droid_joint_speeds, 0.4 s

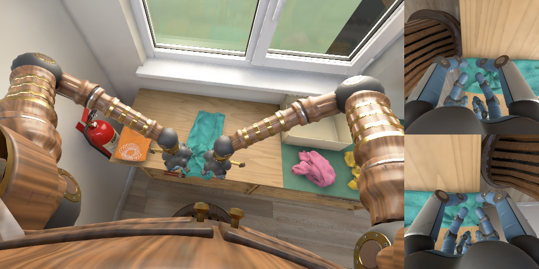R joints 21 75 -134 118 49 -57 -18, 383 -1 903, 0 10 -100, -67 74 7, 34, tips 0 -27 179, 26 0 179, 0 27 179, -27 0 179. L joints 44 79 -142 125 43 -53 -32, 385 163 904, 0 -9 -100, 69 72 -7, 34, tips 0 27 179, 26 0 179, 0 -26 179, -26 0 179. Torso joints 569. Base. Camera 101 12 1795, 46 7 -88, 15 -99 0

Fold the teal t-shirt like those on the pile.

[-0.04, -0.02, 0.00, -0.01, -0.03, 0.00, -0.03, 0.83, 0.000, 0.000, 0.000, 0.000, 0.000, 0.000, 0.000, 0.000, 0.000, 0.000, 0.000, 0.000, -0.02, -0.01, -0.01, -0.01, -0.02, 0.03, -0.04, 0.83, 0.000, 0.000, 0.000, 0.000, 0.000, 0.000, 0.000, 0.000, 0.000, 0.000, 0.000, 0.000, 0.000, 0.000, 0.000, 0.000]
